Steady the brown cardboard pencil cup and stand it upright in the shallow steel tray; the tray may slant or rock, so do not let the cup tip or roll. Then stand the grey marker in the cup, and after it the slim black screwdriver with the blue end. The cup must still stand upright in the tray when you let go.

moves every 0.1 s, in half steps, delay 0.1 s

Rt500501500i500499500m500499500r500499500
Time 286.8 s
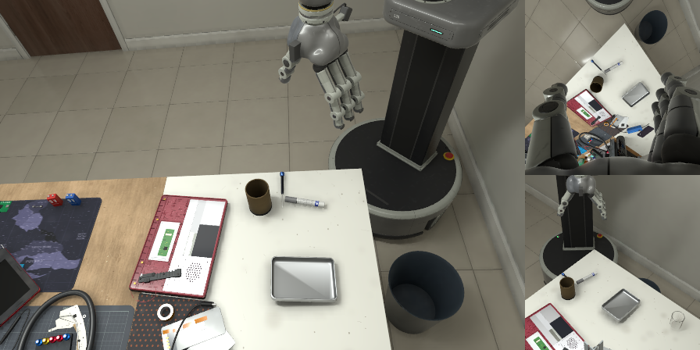C553 R514633407500600500570500429152t500408676i530590678m500590678r470590678e569533483

R494508500t500509500i500491500m500491500r500491500
R486518499498500502500t500512500i500488500m500488500r500488500
R472538495496500504500t500511499i500489499m500489499r500489499
R458558492494500506500t500508499i500490499m500490499r500490499
R443576487492502508500t500507500i500496500m500496500r500496500
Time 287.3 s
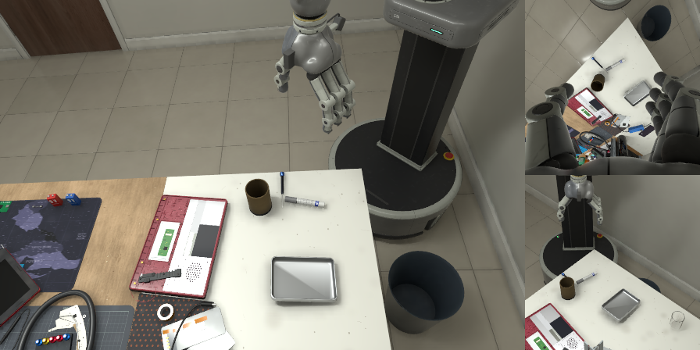C553 R509640407498600498570500429133t500420676i530576678m500576678r470576678e567534482

R433590485490502510500i500499500m500499500r500499500
R429598485488500511500t500502502i500496501m500496501r500496501
R429600487488500511500t500499499i500497500m500497500r500497500
R431602485489502513500t500502499
R433604485489502513500t500506500i500498500m500498500r500498500
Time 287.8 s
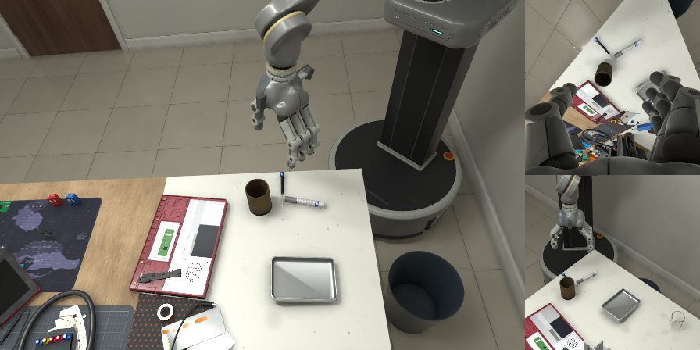C553 R491666402490599491569500428123t500425677i530571678m500571678r470571678e554545475

R439598487487502513500t500516502i500492501m500492501r500492501
R450586490487500513500t500502500i500498500m500498500r500498500
R466564492488500511500t500497499i500502500m500502500r500502500
R480544495492500508500
R490524496494500506500
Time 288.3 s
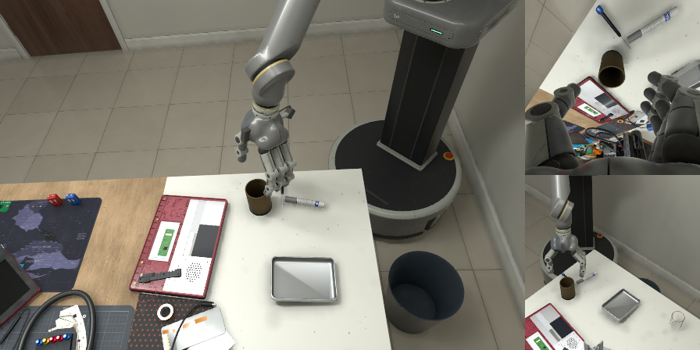C553 R478688399481597482569500427113t500431677i530567679m500567679r470567679e542559469

hold
hold
hold
hold
R498512500t500506500i500497500m500497500r500497500
R498526498t500513500i500490500m500490500r500490500
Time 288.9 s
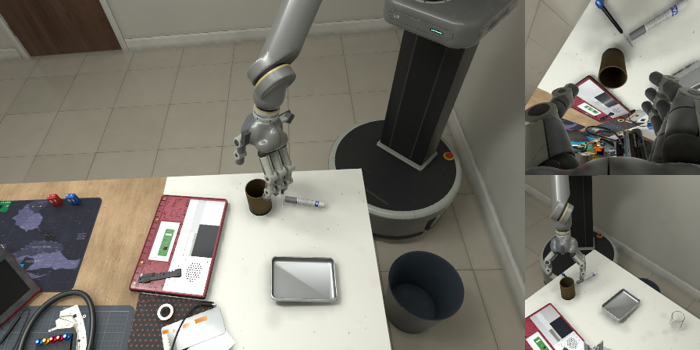C553 R476691399479596480569500427119t500428676i530570679m500570679r470570679e541560468

R498544496i500490500m500490500r500490500
R496558494i500489500m500489500r500489500
R494562494t500504500i500489500m500489500r500489500
R496558494t500504500i500489500m500489500r500489500
R496540496t500506500i500489500m500489500r500489500
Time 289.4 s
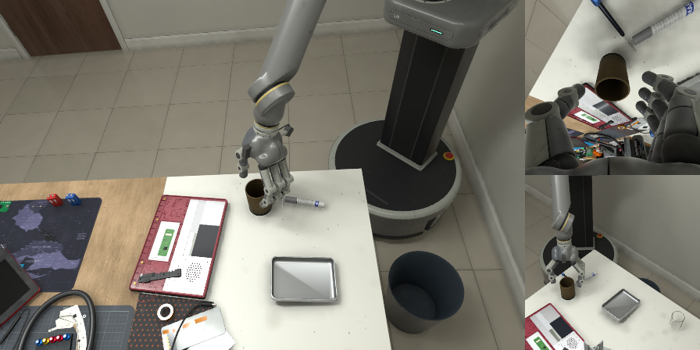C553 R475703397479596480569500427093t500439676i530556679m500556679r470556679e537569464

R498526498t500508500i500489500m500489500r500489500
Rt500509500i500488500m500488500r500488500
Rt500509500i500488500m500488500r500488500
R500498500t500511500i500488500m500488500r500488500
R500500500t500512499i500494499m500494499r500494499
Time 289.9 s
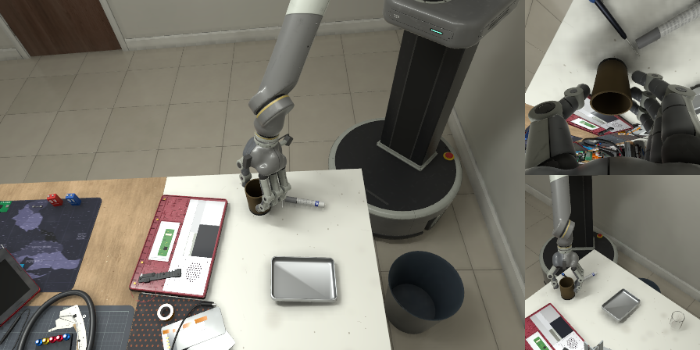C553 R475710397479596480569500427066t500449676i530539679m500539679r470539679e536573462

Rt500501499i500499499m500499499r500499499
Rt500502499i500500499m500496498r500500499
Rt500504499i500499499m500493498r500499499
Rt500506499i500498500r500498500
Rt500508499i500497500m500493499r500497500
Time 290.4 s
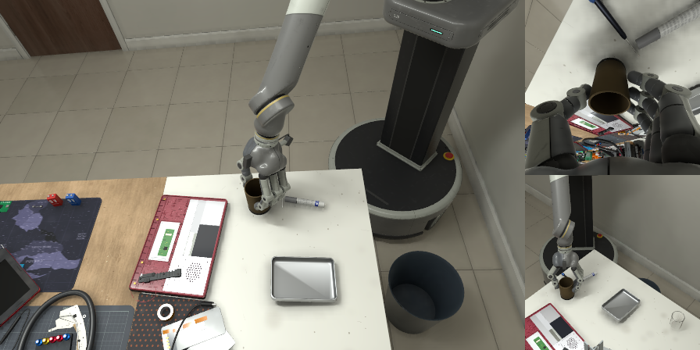C553 R475710397479596480569500427060t500453676i530533678m500536678r470533678e536574462

hold
Ri500497500m500492499r500497500
Rm500490499
Ri500498500r500498500
R500494500
R502488498
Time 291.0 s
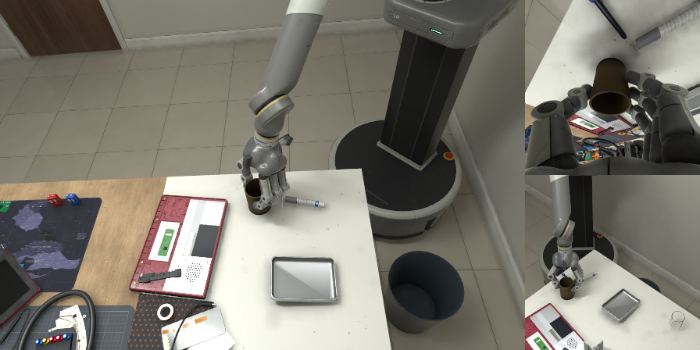C553 R475710397479596480569500427059t500455675i530528677m500537679r470528677e536573462

R508476490500496502500t500508499i500499500m500489498r500499500
R513466477502494502500
R524460459502490502500
R533458442500488504500
R543464430500488504500
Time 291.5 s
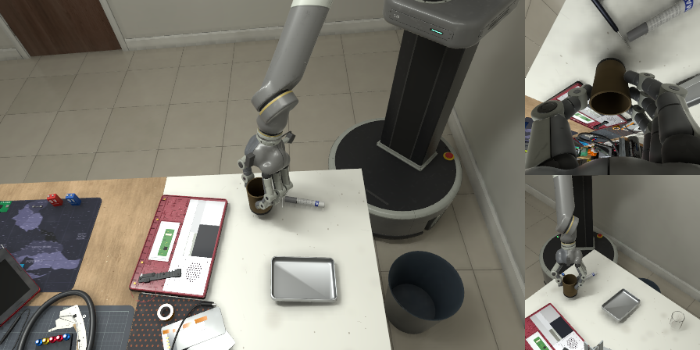C553 R478703391479595479572501431058t500455676i530527677m500537679r470528677e539570462

R546474420502490502500
R548482416502490502500
R550486416500490504500
R550490416500492504500
R550492414500492504500
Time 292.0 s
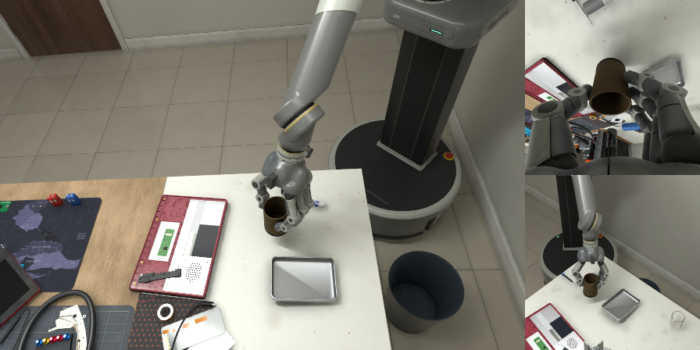C553 R491696370478595478579504438058t500455676i530527677m500537679r470528677e549571452

R550496414500490504500e538532454
R550500416500488504500e536538454
R547504424500488504500
R539508434500488504500
R526508453498490504500
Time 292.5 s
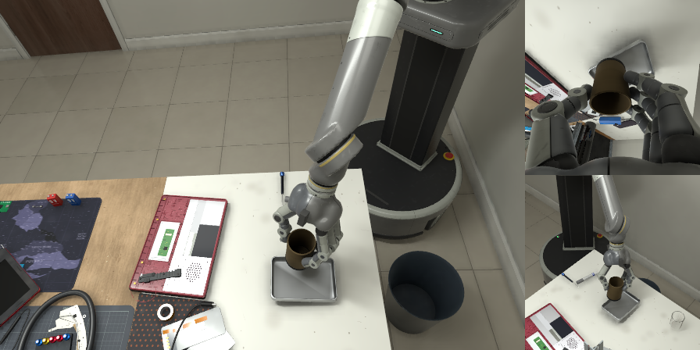C553 R505695346477594477584507447058t500455676i530527677m500537679r470528677e558581440

R517508471498492502500
R508504490
hold
R498498500
hold
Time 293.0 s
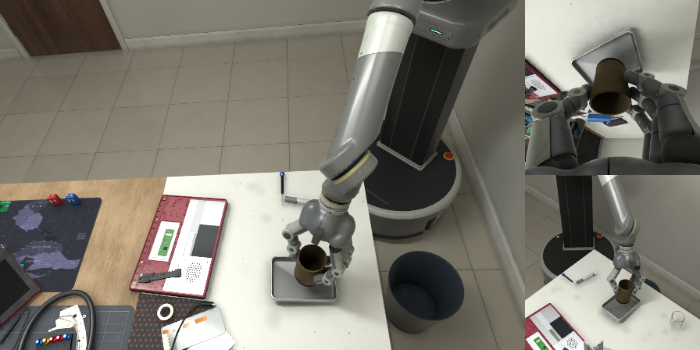C553 R509697339477594475587509451058t500455676i530527677m500537679r470528677e560586436

R500500500
hold
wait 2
R500508500
R500518500
R500530500500500498500
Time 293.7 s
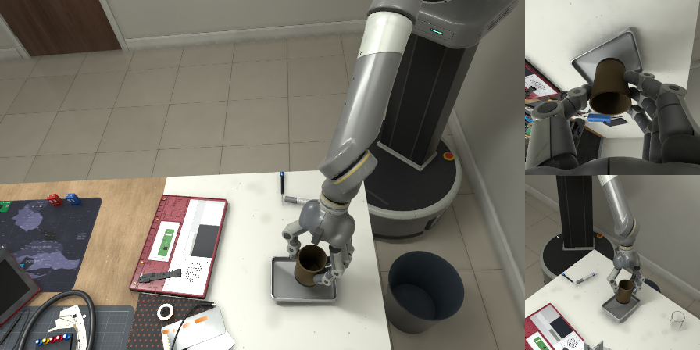C553 R509698339477594475587509451058t500455676i530527677m500537679r470528677e560586436

R500538498500500496500
R500534500
R500526500
R500516500
R500510502
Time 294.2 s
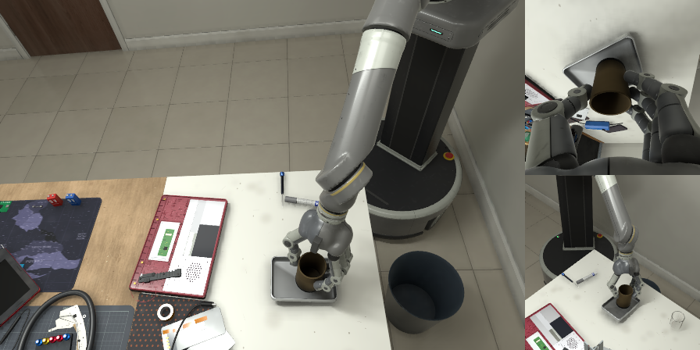C553 R509706339478594475587507451058t500455676i530527677m500537679r470528677e559592435

hold
hold
R500502500
hold
Rt500507500i500501500
Rt500499503i500513503m500498501r500512503
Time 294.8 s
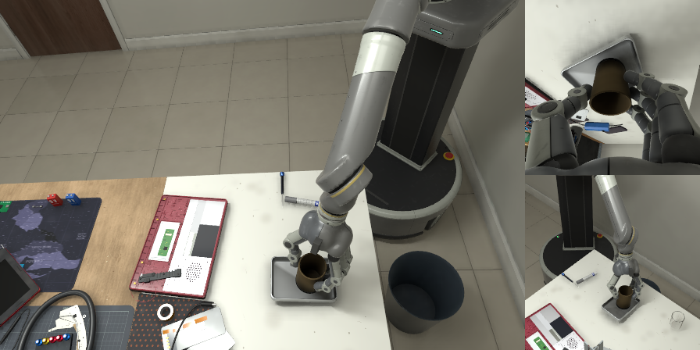C553 R509707339478594475587507451058t500455675i530527677m500537679r470528677e558593435

Rt500481506i500546504m500519505r500545504
Rt500463503i500577491m500535503r500577491
Rt500461499i500578478m500549497r500578477
Rt500472496i500550477
Rt500485496m500520495r500522486
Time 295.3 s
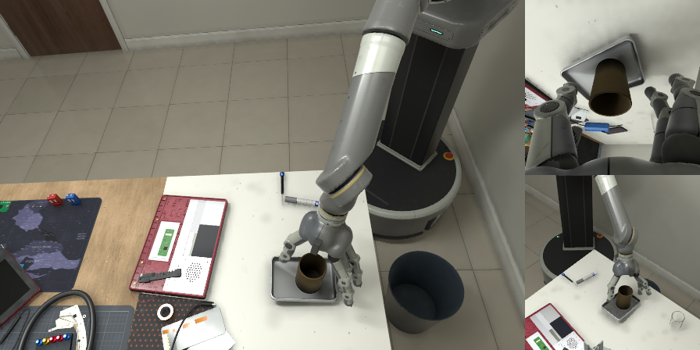C553 R509708339478594475587507451135t500420680i530611668m500578681r470609668e558593435

Rt500491497i500507494r500510493
Rt500493497i500505496r500504497
R500498500t500500499i500506494m500496500r500502498
R500494500t500510499m500488500
R500490500t500511500m500488500
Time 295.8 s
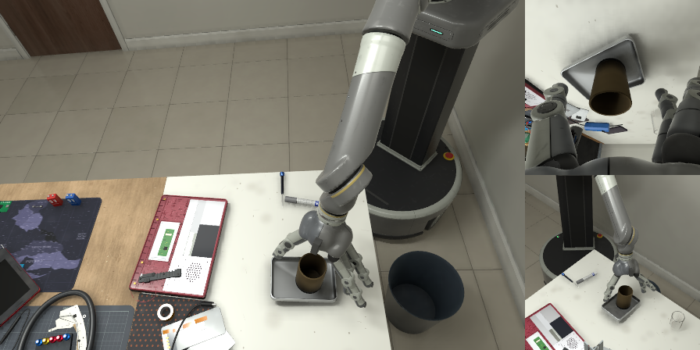C553 R509707339478594475587507451152t500410676i530623659m500587678r470624657e558593435

R500484502t500510499m500489499
R500476504t500508499m500489499
R500470510500502498500t500507500m500488500
R503470520500506496500t500507500m500487500
R506476534500514494500t500507500m500487501
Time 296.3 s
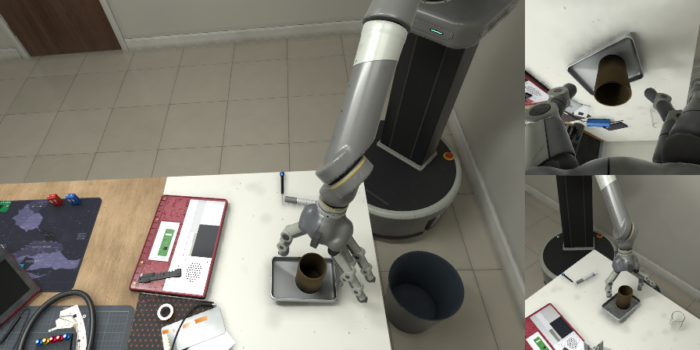C553 R509701340479594475587506450118t500425676i530624657m500567678r470624657e559588436

R508478544500524490500t500508499m500488500
R508484552501530488500t500508499m500488500
R507488556501534486500t500509500m500488498
R509492560501536484500t500509500m500488492
R509494562503536486500t500510500m500488486
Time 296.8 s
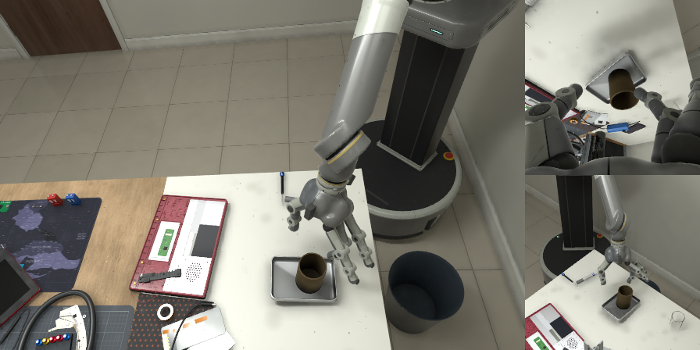C553 R511697354483596479571498429087t500436676i530624657m500547677r470624657e559576441

R509498564503534488500t500510500m500488485
R511502564503534488500t500510500m500489490
R511504564503534488500t500510497m500491496
R509506562503534488500t500512491m500498499
R509512562506534490500t500512486m500497499
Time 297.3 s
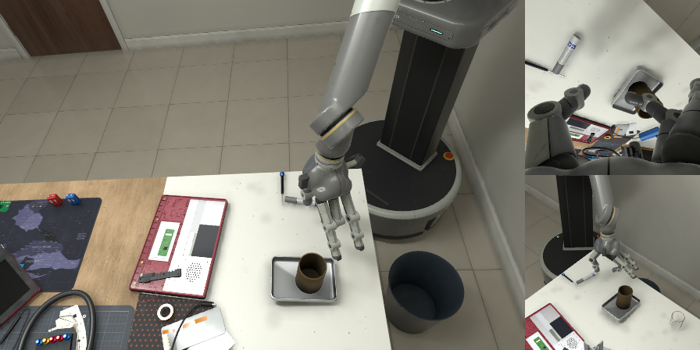C553 R514697372489598486542492410055t500451674i530624657m500529661r470624657e560567447

R509516560506534490500t500512485
R511522556506536490500t500511490
R506526554506538490500t500508495
R506534546506538490500t500503500
R506538538508538490500t500495505i500499501m500496499r500498502
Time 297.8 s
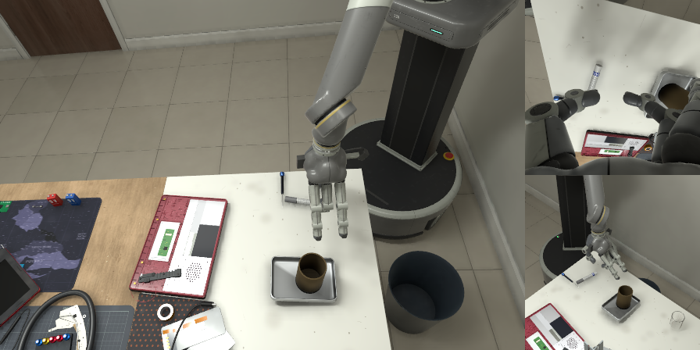C553 R516703388494600493508494401035t500469657i530624657m500527660r470624657e560563449

R503542530508534492500t500494502i500501500m500499500r500501500
R503542520506530494500t500503499
R503532512504522496500t500506498
R500520506504514498500t500506498i500499501
R500510502
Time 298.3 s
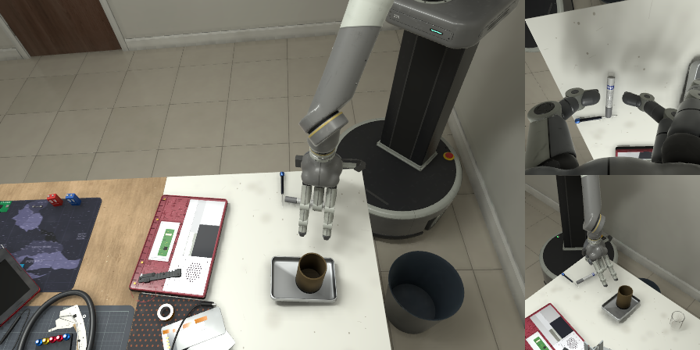C553 R517713394500600499481499402035t500468659i530626656m500526660r470625656e558569446

R502504500500502500500
hold
R500498500
hold
hold
R500510500t500499500m500499500r500499501
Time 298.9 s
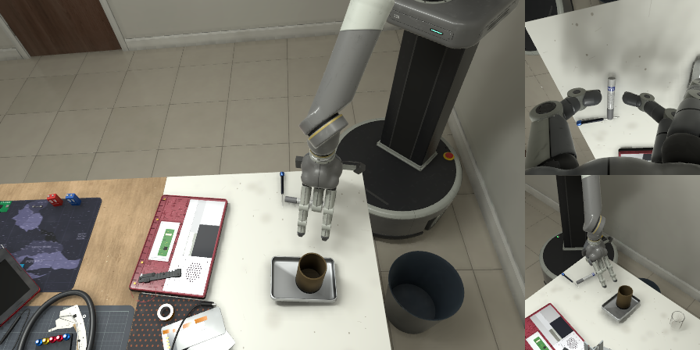C553 R517714394500600500477500403032t500471658i530625657m500526660r470625656e558571445

R500522500t500501499i500498501m500496499r500497502
R500536500t500499500i500499500m500499500r500499500
R500544500t500502499i500499501m500497499r500498501e495532484
R500542500t500502500i500502498m500501501r500502498e495530486
R500532500i500500501m500498500r500501500e494522492
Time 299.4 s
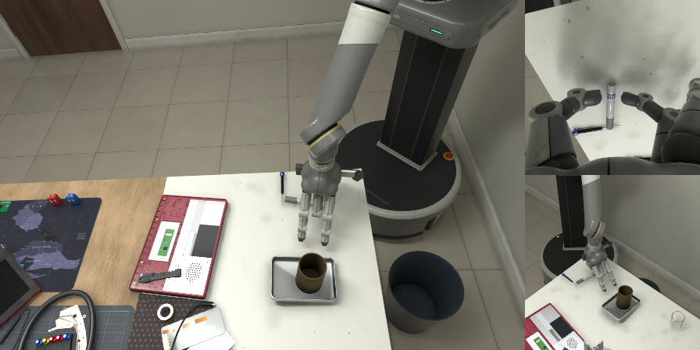C553 R517722394500600500477500403029t500471657i530624658m500523659r470623658e557576443

R498520502t500503499i500495504m500495499r500498502e496514496
R500510502t500501500i500501499m500501500r500501500e498506498
R500504500r500501499e500500500
hold
hold
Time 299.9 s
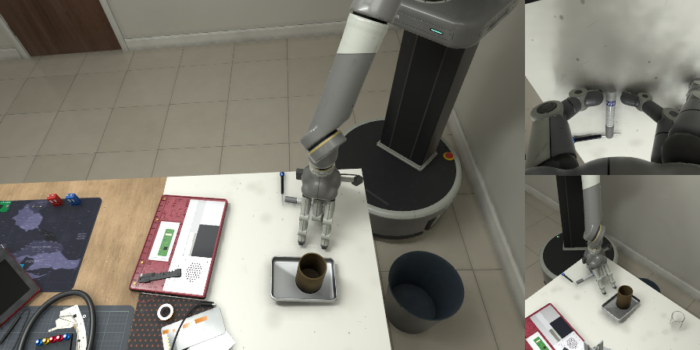C553 R517727394500600500477500403027t500473657i530624658m500524659r470624657e556580441

Rm500501501
Rt500504500m500497500
Rt500505500m500496500
R500502500m500495500
Rt500504500m500496500
Rm500495500
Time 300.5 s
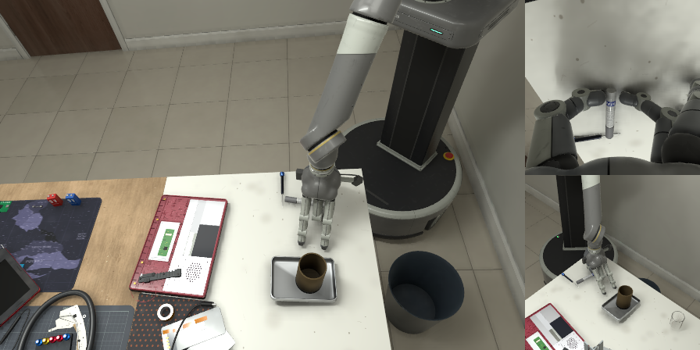C553 R517727394500600500477500403019t500478658i530624657m500520660r470625657e556580441

Rt500503500m500495500
Rt500503500m500495500
Rt500504500m500495500
Rt500500499i500500501m500499499r500499501
Rt500501498i500495504m500496497r500494505
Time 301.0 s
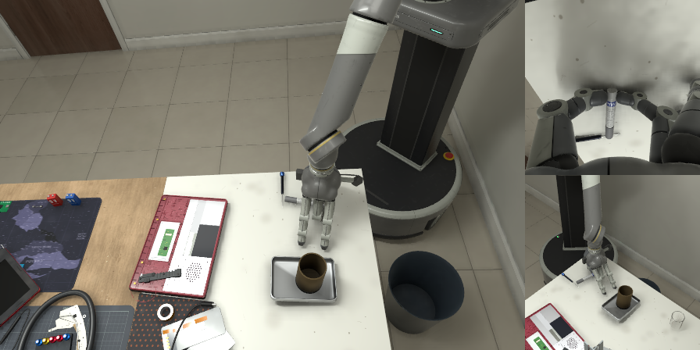C553 R517727394500600500477500403011t500481658i530625657m500515661r470625657e556580441

Ri500493506r500493506
Rt500503499i500491508m500495498r500492506
Ri500494504r500492506
Ri500495504r500492506
Ri500494504r500492505
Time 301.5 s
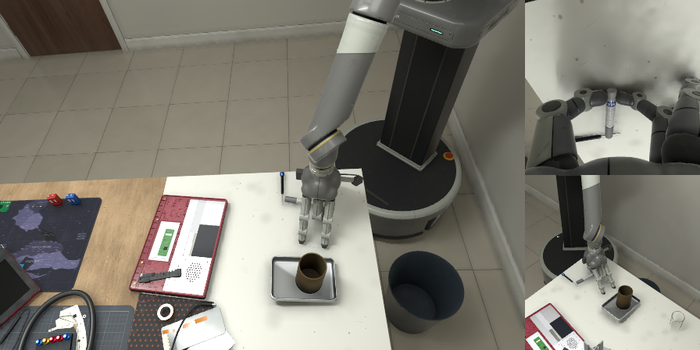C553 R517726394500600499477499403011t500480658i530616664m500515660r470616664e556580441

Ri500492505r500492505
R502500502i500495504r500492505
R502496502i500492505r500492505
R500486502500500498500i500493504r500492505
R500470498496504496500i500499501r500492505
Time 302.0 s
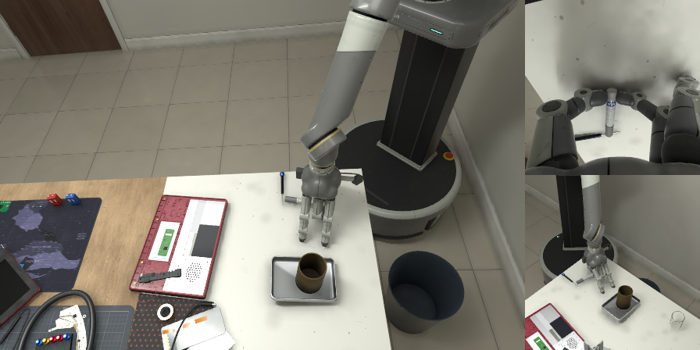C553 R517725394500600499477499403011t500480658i530609669m500515660r470609669e556579442

R498448492490510492500r500493504
R497428482479516489500
R496414466471522485500
R496406452467528481500
R495408434465528478500
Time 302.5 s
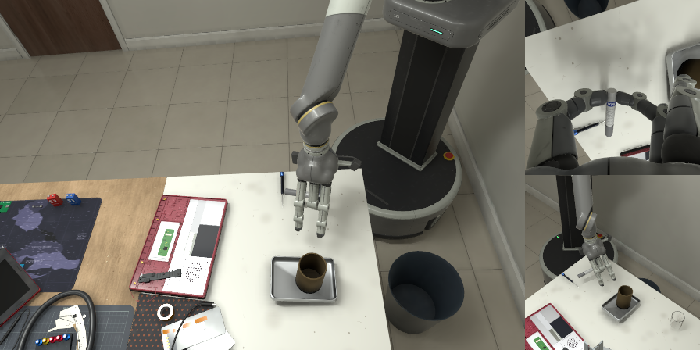C553 R517707388507598480463484409011t500480658i530609669m500515660r470600674e551567453

R494416422465526476500
R494426412467526475500
R494436404467526473500
R493444398465524470500
R493450396464524468500
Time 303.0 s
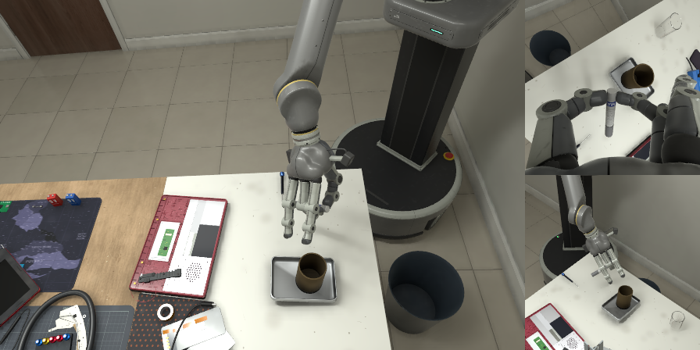C553 R516686364519584449436471429011t500480658i530610669m500515660r470600674e541564465

R493456396464522468500
R493464400464522466500e452572504
R492472410464522462500e448586506
R492480422464518460500
R493488442466516462500
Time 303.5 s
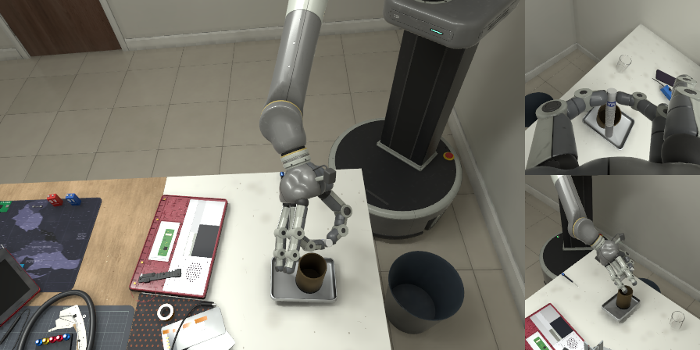C553 R515676337530555422415478452011t500480658i530610669m500515660r470600674e529581466

R494496460470514465500
R497500478479510473500
R498502490485506483500
R498502496492504492500
hold
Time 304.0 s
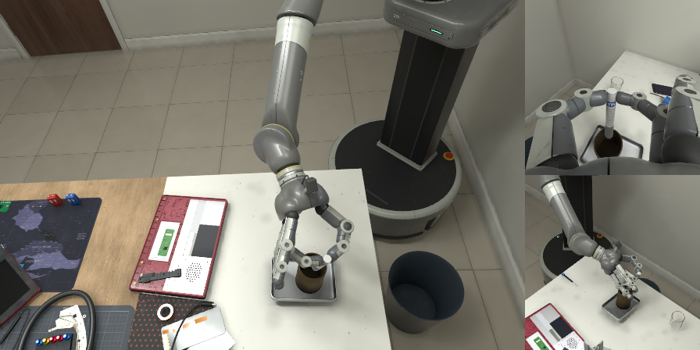C553 R514674328533531411408492463011t500480658i530610669m500515660r470600674e520600469

hold
R500500500
hold
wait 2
R498508504498500500500
R496520506
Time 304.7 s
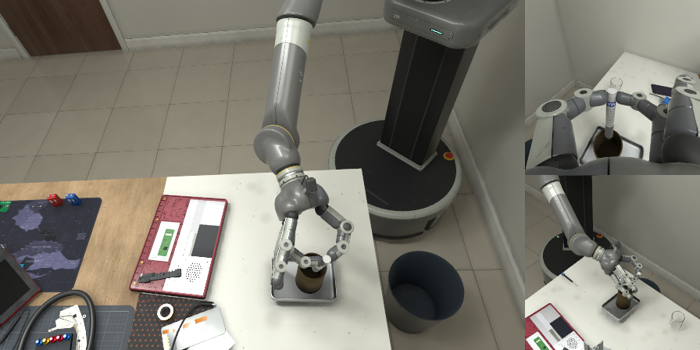C553 R514674328533531411407492463011t500480658i530610669m500515660r470600674e520602470

R494536510
R491548514
R489558517
R489560517498500498500
R491558514
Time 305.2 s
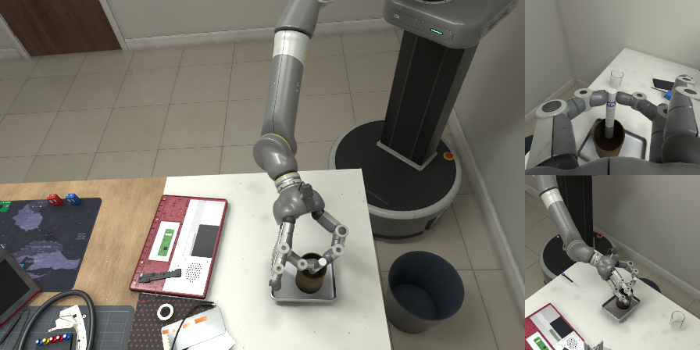C553 R512685331533530410407491463011t500480658i530610669m500515660r470600674e518610471

R491554514500500500500
R492542510
R496530508
R498516504
R498508502
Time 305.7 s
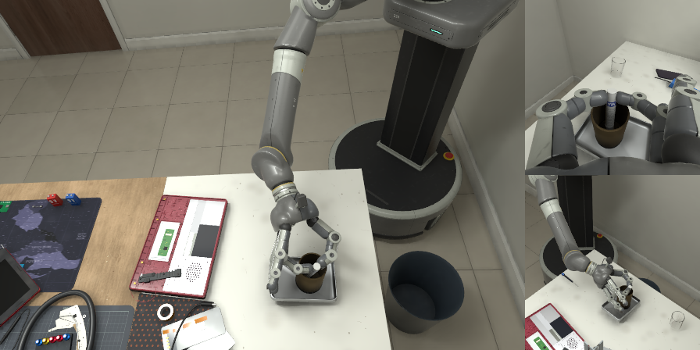C553 R510698335533529410408491463011t500480658i530610669m500515660r470600674e517620471

hold
R500500500
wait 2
Rt500501499i500501500m500498499
Rt500499500m500499500
Rt500498500m500502500
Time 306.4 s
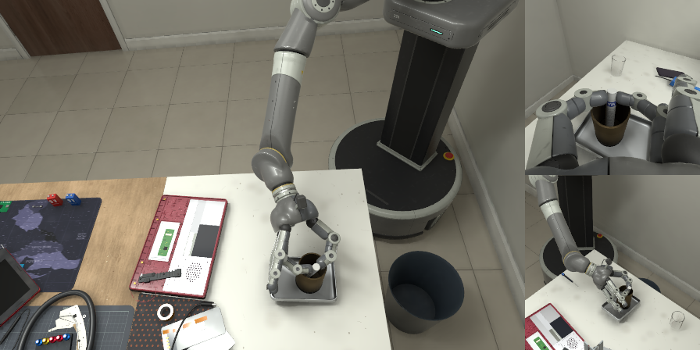C553 R510699335533529410407491463011t500480658i530610669m500515660r470600674e517621471

Rt500497500i500499501m500503500
Rt500496500i500500501m500504500
Rt500493500i500504497m500509500r500507496
Ri500509493m500509500r500515491
Ri500511492r500518488
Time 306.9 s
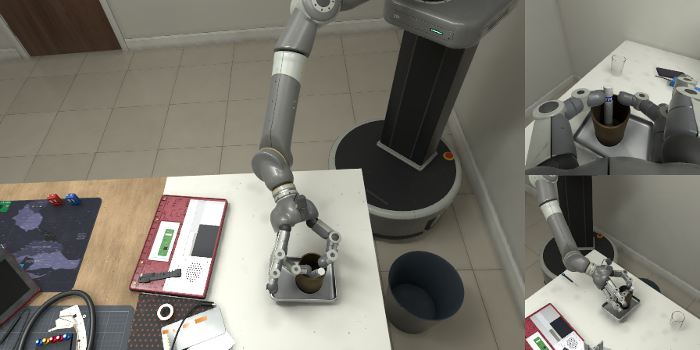C553 R510699335533529410407491463021t500476658i530610669m500520660r470601673e517621471

Ri500509493r500514490
Rr500510492
Ri500506495r500507495
Ri500505495
hold
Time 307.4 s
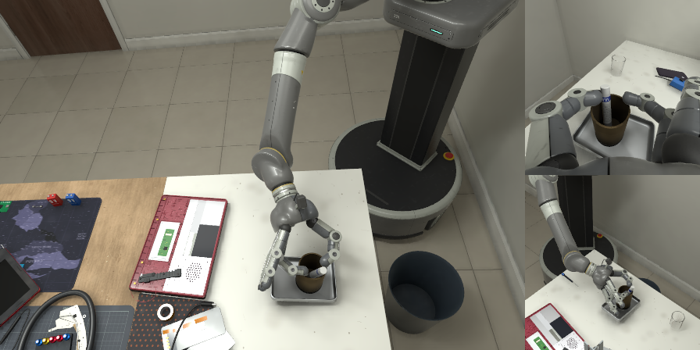C553 R510699335533529410407491463032t500471658i530621661m500526660r470623659e517621471

Ri500502498
hold
hold
R498492502r500500499
R498484504
R498470508500498504500r500501499
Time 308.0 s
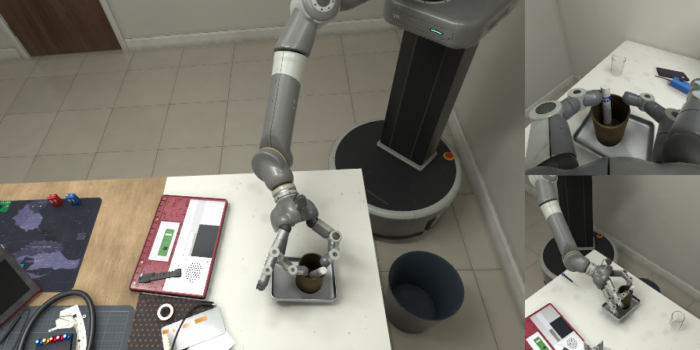C553 R510699335533529410407491463032t500471658i530625657m500526660r470624658e517621471

R499464512502496510500
R495462516503492522500
R495470520504486536500
R493482528506480550500
R492492538509474558500
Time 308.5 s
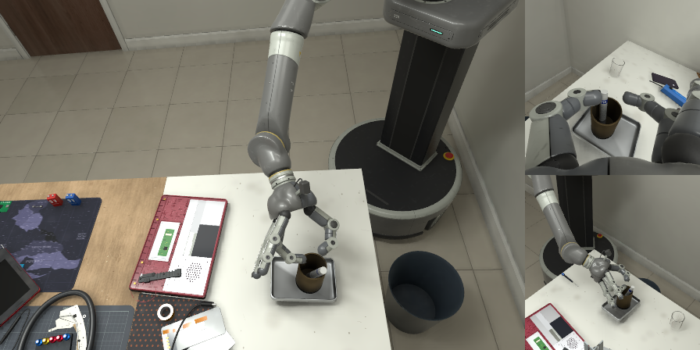C553 R509690339533536413413476458032t500471658i530625657m500526660r470625657e516609475

R488498551511470562500
R487504563511466562500
R485510575511462560500
R482512585513460557500
R480516593515458555500
